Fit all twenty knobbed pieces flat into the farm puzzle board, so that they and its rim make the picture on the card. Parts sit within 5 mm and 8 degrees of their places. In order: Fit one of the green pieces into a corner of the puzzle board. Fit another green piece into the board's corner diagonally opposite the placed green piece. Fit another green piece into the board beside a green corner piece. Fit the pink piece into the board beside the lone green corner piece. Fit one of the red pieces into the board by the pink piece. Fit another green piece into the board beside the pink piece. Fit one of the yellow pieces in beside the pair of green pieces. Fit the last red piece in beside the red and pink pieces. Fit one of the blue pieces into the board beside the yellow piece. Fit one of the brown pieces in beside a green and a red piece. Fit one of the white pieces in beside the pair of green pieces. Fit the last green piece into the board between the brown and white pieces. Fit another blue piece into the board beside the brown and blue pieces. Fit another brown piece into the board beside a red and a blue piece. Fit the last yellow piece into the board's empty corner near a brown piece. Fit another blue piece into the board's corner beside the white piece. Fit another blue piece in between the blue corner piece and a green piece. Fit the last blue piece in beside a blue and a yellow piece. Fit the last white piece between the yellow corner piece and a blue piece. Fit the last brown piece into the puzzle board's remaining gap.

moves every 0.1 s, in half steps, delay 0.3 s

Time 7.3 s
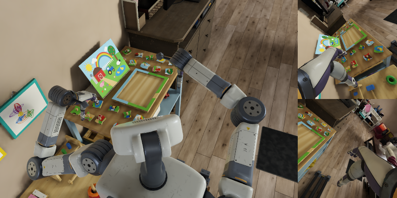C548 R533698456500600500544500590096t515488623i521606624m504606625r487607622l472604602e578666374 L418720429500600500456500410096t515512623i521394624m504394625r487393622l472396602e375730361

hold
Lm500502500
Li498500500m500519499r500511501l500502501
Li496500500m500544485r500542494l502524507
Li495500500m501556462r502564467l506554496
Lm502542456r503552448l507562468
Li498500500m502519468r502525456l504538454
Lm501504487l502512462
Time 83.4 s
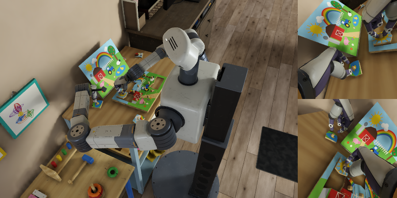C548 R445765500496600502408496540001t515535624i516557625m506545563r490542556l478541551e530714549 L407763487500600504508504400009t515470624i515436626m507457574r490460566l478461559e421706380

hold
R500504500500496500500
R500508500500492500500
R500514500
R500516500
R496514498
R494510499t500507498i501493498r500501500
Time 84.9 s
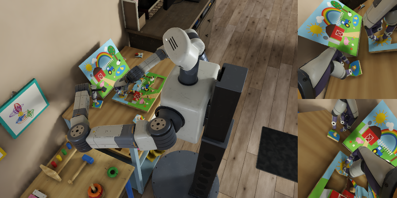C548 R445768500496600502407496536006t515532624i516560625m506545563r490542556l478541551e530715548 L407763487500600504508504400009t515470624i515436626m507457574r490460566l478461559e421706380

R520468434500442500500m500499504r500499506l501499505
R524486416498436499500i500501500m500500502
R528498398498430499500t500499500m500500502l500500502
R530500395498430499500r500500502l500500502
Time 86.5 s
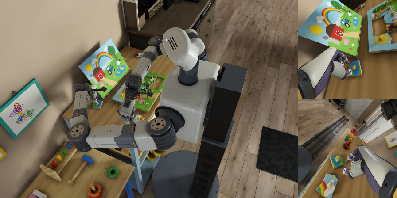C548 R462760438498600496460496408008t515530624i515564625m506543574r490540566l478539559e503707538 L407763487500600504508504400009t515470624i515436626m507457574r490460566l478461559e421706380

hold
hold
hold
hold
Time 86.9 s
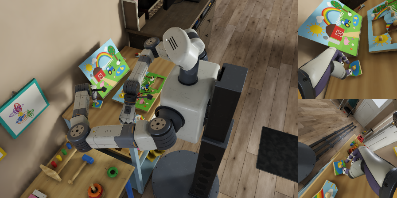C548 R464763432499600496474496404008t515530624i515564625m506543574r490540566l478539559e498708534 L407763487500600504508504400009t515470624i515436626m507457574r490460566l478461559e421706380

hold
R501512498
R499524497t500502500i500497500
R501536498t500503499i500497499r500500499
R500536500t500503500i500497500r499500500
R502528501t500503501i500497501
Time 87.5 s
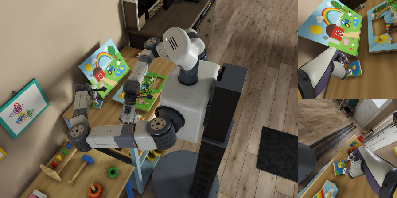C548 R464764432499600496474496404008t515530624i515564625m506543574r490540566l478539559e499709534 L407763487500600504508504400009t515470624i515436626m507457574r490460566l478461559e421706380

R500516500i500498501
Rt500503500i500495500
Rt500505500i501493500
Rt500502499i500497499
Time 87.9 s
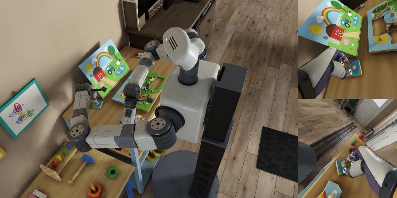C548 R464770432499600496474496404003t515533624i515560626m506543574r490540566l478539559e499712533 L407763487500600504508504400009t515470624i515436626m507457574r490460566l478461559e421706380

R500498500t501507498i501494497m500500499r501500499l501500499
R501484503500502500500t501511496i502490495m500500497r501500497l501500497
R500464509500506500500
R505448527500514500500t501511497i502490497m500500497r500500497
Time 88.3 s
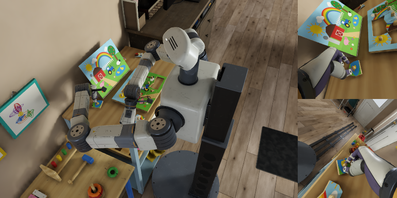C548 R464770432499600496474496404001t515534625i516558626m506543574r490540566l478539559e499712533 L407763487500600504508504400009t515470624i515436626m507457574r490460566l478461559e421706380

R511446552500520500500m500500497r500500497l501501497
R520452585500524500500i501489497m500500497
R528460609500526500500i501488496m500500497r500500497e607458573
R536474625500528500500m500500497r499500497l500500498e634458572
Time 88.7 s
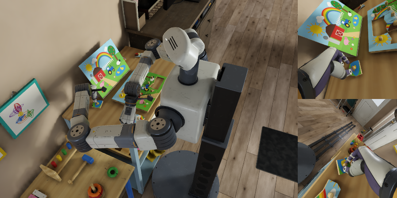C548 R464765434499600496470496405000t515536624i516558625m506543571r491540563l479539557e501710535 L407763487500600504508504400009t515470624i515436626m507457574r490460566l478461559e421706380

R541488634500528500500m500500497l500500498e655460565
R544498636501528498500t501511496i502489496m500500497r500501497
R547500635501526498500m500500497r500501498l500501499
R550502632501526498500
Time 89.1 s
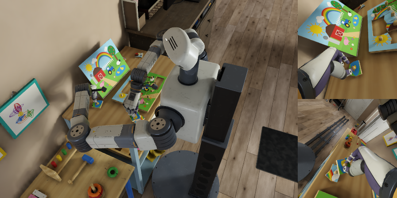C548 R470756456498600496452495413000t515536624i516557626m507544567r490540559l479540553e528701552 L407763487500600504508504400009t515470624i515436626m507457574r490460566l478461559e421706380

R552502633500528500500
R556500630500528500500m500501499r500501499l500501499
R558500629501528498500
R562500627501528498500
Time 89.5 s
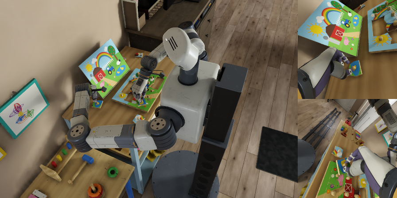C548 R478756479497600496439495421000t515535624i516557626m507544564r490541557l479541552e553696556 L407763487500600504508504400009t515470624i515436626m507457574r490460566l478461559e421706380

R561500624501528498500t502511497r499502499
R564500623502528501500
R564504612500526500500e589476452
R556516593501524498500
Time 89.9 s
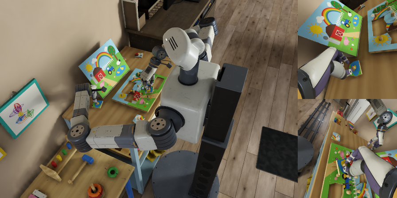C548 R491756507497600497423495436000t515535624i516557625m507545563r490542556l478542551e587686548 L407763487500600504508504400009t515470624i515436626m507457574r490460566l478461559e421706380

R545530574501520498500
R529540547501514498500
R516540527500510500500
R506528510
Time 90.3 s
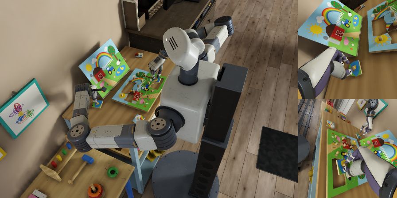C548 R502758528496600498413495450001t515535624i516557625m507545563r490543556l478542551e600683540 L407762487500600504508504400009t515470624i515436626m507457574r490460566l478461559e421706380

hold
hold
hold
hold
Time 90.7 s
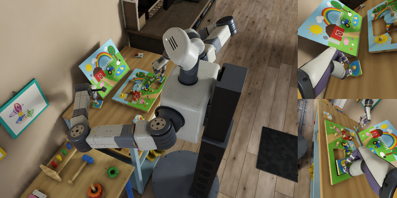C548 R505764533496600498411496456001t515535624i516557625m507545563r490543556l478542551e601682540 L407763487500600504508504400009t515470624i515436626m507457574r490460566l478461559e421706380

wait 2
R497502501 L500512500
R496506503500502500500 L502524501i500501500
R498514504 L502536501t500496499i500506498r500500499e503510504
R501516503 L502536501t500496500i500505500r500499500
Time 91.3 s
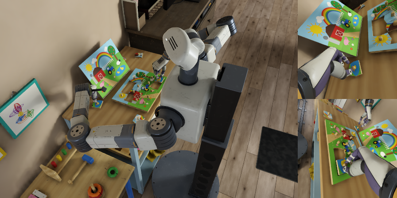C548 R505765533496600498411496456001t515535624i516557625m507545563r490543556l478542551e600682540 L407763487500600504508504400009t515470624i515436626m507457574r490460566l478461559e421706380

R502514501 L500530500i501505500
R502510501t501509497i501492497 L500518500t500498501r500500501
R502508501t500503499i500497499 Lt500497500i501505500
Rt500499500i500501500 Lt500498499i500503499
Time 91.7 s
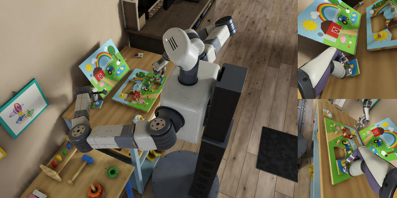C548 R505767533496600498410496456001t515535624i516557625m507545563r490543556l478542551e600683541 L407769487500600504508504400003t515467624i516441625m507457574r490460566l478461559e422708381

Rt500497500i500503500 Lt501494498i501507498m500500498r500500498l501500499
R500498500t500495500i500505500 L500498500t501490497i501510496m500500497r500500497l501499497
R499482502500504500500 L503482499m500500497
R498464508500508500500m500500502r500499502l500499501 L509462500500502500500t501488496i502511496m500500497r500500497l501500497
